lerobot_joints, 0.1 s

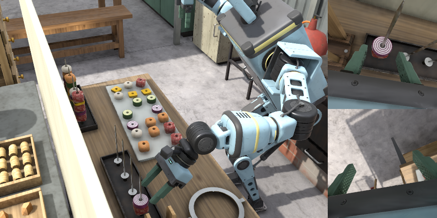R joints 152 53 -75 122 -55 110 -102, 364 -231 236, 0 0 -100, 0 100 0, 110. L joints 136 71 -100 69 -97 47 15, 668 632 99, 69 16 -70, 22 -97 0, 56. Torso joints 279. Base. Camera 771 1260 848, -17 -79 -59, -98 20 2
{"right_j1.pos": 151.7, "right_j2.pos": 53.3, "right_j3.pos": -74.8, "right_j4.pos": 122.4, "right_j5.pos": -54.9, "right_j6.pos": 110.3, "right_j7.pos": -102.2, "right_grip.pos": 100, "left_j1.pos": 135.8, "left_j2.pos": 71.4, "left_j3.pos": -100.0, "left_j4.pos": 69.5, "left_j5.pos": -97.1, "left_j6.pos": 47.1, "left_j7.pos": 14.6, "left_grip.pos": 51, "t1.pos": 279.4, "forward.pos": 0.0, "left.pos": 0.0, "turn_left.pos": 0.0}

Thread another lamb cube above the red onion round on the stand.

{"right_j1.pos": 151.6, "right_j2.pos": 53.3, "right_j3.pos": -74.8, "right_j4.pos": 122.4, "right_j5.pos": -55.0, "right_j6.pos": 110.4, "right_j7.pos": -102.3, "right_grip.pos": 100, "left_j1.pos": 139.0, "left_j2.pos": 78.0, "left_j3.pos": -98.7, "left_j4.pos": 82.6, "left_j5.pos": -102.1, "left_j6.pos": 52.1, "left_j7.pos": 20.5, "left_grip.pos": 51, "t1.pos": 279.4, "forward.pos": 0.2, "left.pos": 0.0, "turn_left.pos": 0.0}
